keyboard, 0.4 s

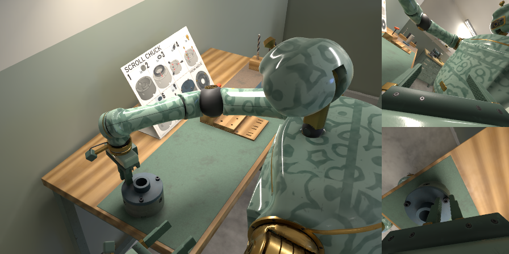R -215 812 788, 0 100 0, -65 0 76, 20. L -49 723 520, 73 -21 65, 51 -47 -72, 110. Base. Camera 897, -1 62 79, 100 2 0

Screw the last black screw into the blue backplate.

R> r1 e6 x20
